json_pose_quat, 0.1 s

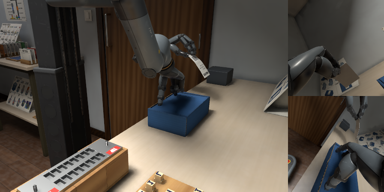R 397 -44 76, 0 1 -100, 35 94 1, 72, tips 17 -14 121, 29 106 123, 6 43 75, -13 40 67. L 437 150 211, 82 -20 -53, -52 12 -85, 0, tips 17 -36 123, 24 -49 124, 6 -49 125, -13 -47 121. Base. Camera 577 -831 376, -32 88 -34, 94 33 -1
{"right": {"position": [0.397, -0.044, 0.076], "rotation": [0.000, 0.176, 0.984, 0.004], "gripper": 0.072, "thumb": [0.017, -0.014, 0.121], "index": [0.029, 0.106, 0.123], "middle": [0.006, 0.043, 0.075], "ring": [-0.013, 0.040, 0.067]}, "left": {"position": [0.437, 0.150, 0.211], "rotation": [0.297, -0.544, 0.686, -0.381], "gripper": 0.000, "thumb": [0.017, -0.036, 0.123], "index": [0.024, -0.049, 0.124], "middle": [0.006, -0.049, 0.125], "ring": [-0.013, -0.047, 0.121]}, "base": [0.000, 0.000, 0.000]}

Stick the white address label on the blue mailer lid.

{"right": {"position": [0.396, -0.050, 0.087], "rotation": [0.000, 0.175, 0.985, 0.004], "gripper": 0.061, "thumb": [0.017, -0.006, 0.123], "index": [0.028, 0.094, 0.125]}, "left": {"position": [0.438, 0.135, 0.209], "rotation": [0.296, -0.542, 0.687, -0.382], "thumb": [0.018, -0.044, 0.121], "index": [0.024, -0.045, 0.123], "middle": [0.006, -0.047, 0.124]}}
